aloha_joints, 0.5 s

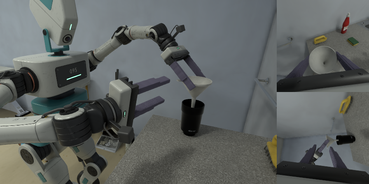R joints 87 54 -78 71 -9 49 -156, 647 -187 1172, 43 90 4, -20 14 -97, 58. L joints 127 6 -124 54 -65 49 -151, 731 32 1143, 70 -20 -68, -28 -96 0, 110. Torso joints 296. Camera 761 -633 1342, -36 86 -36, 92 39 1
[2.214, 0.105, -2.160, 0.950, -1.139, 0.851, -2.634, 0.86, 1.525, 0.950, -1.358, 1.235, -0.162, 0.855, -2.725, 0.45, 0.296]

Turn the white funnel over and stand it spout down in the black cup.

[2.155, 0.148, -2.177, 1.088, -1.288, 0.748, -2.489, 0.83, 1.524, 0.950, -1.358, 1.236, -0.162, 0.855, -2.725, 0.45, 0.297]
